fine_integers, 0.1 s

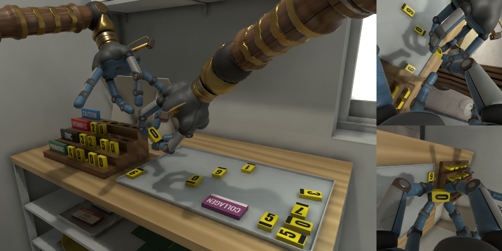R 559 -92 162, 19 73 -66, 74 34 59, 44, tips 0 -33 177, 31 -1 178, -1 31 178, -30 1 178. L 576 -21 234, -27 -50 -82, -27 -78 57, 20, tips 0 20 179, 146 0 157, 0 -20 179, -146 0 157. Base. Camera -33 -386 377, 91 32 -28, 32 -95 -2
55899,-9189,16190,-12208,-24262,-12024,4392,0,-3262,17741,3097,-75,17760,-133,3090,17792,-3025,105,17790,57626,-2085,23440,25086,-4572,-2477,2040,0,1992,17886,14552,2,15736,-16,-2008,17892,-14607,2,15744,0,0,0

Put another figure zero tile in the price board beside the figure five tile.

55554,-9202,18377,-13040,-22810,-12652,2842,0,-2883,17567,2598,387,17559,457,2593,17582,-2612,-475,17637,56632,-4538,22390,24824,-3993,-3102,2073,0,2004,17891,14547,2,15738,-24,-1986,17883,-14546,2,15810,4,1,2
